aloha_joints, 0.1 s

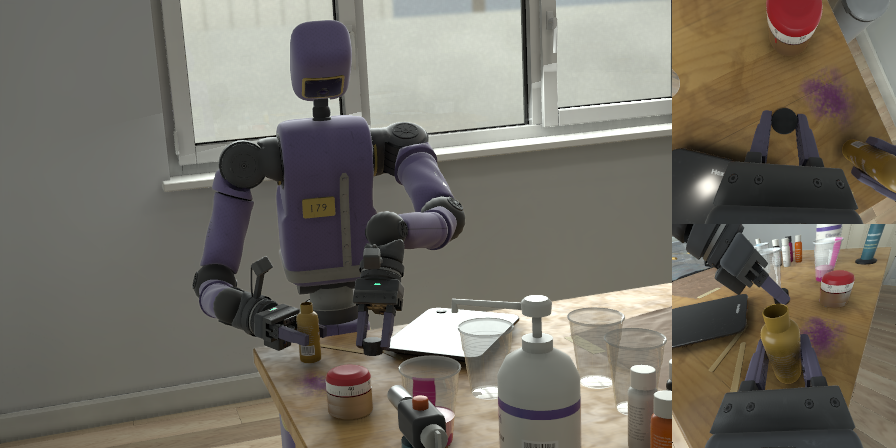R joints 14 20 -7 99 -97 37 -61, 459 -96 49, 74 66 -13, 67 -74 0, 33. L joints 70 8 -55 66 -140 67 17, 544 -11 58, 52 -27 -81, -46 -89 0, 27. Torso joints 249. Camera 1781 -227 504, -97 13 -20, 15 99 -7
[1.218, 0.146, -0.960, 1.146, -2.436, 1.178, 0.303, 0.40, 0.237, 0.346, -0.115, 1.729, -1.697, 0.646, -1.071, 0.49, 0.249]

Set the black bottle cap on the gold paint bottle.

[1.232, 0.218, -0.937, 1.338, -2.335, 1.241, 0.212, 0.01, 0.180, 0.344, -0.126, 1.808, -1.748, 0.622, -1.023, 0.00, 0.249]
